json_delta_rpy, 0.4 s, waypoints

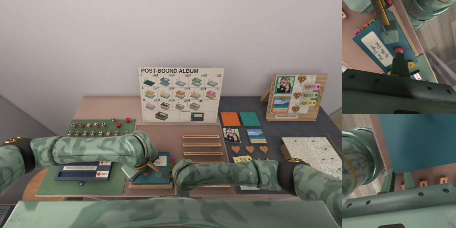R 208 -28 801, -1 10 -99, 100 1 -1, 21. L 245 96 922, 0 1 -100, -72 70 1, 0. Base. Head 0 54. Camera 107 0 1472, 58 0 -81, 0 -100 0

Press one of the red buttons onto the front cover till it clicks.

{"right": {"position": {"x": 0.1, "y": 0.0, "z": 23.0}, "grip": 0.00}, "left": {"position": {"x": 6.1, "y": 26.2, "z": 2.5}}, "base": {"forward": -0.1, "left": 0.0, "turn_left": 0.0}, "head": {"pan": 0.1, "tilt": -0.1}}
